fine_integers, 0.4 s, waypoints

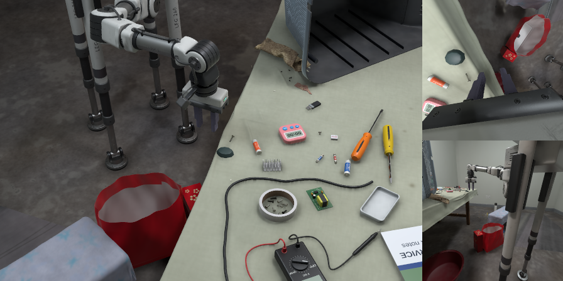R 844 -63 719, -2 1 -100, -80 -60 1, 34. Camera 1914 -557 1736, -67 31 -67, 46 89 -4
84427,-6305,71866,-28033,14095,351,3363

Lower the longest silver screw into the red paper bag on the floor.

90333,-2391,71416,-28597,12960,154,3363
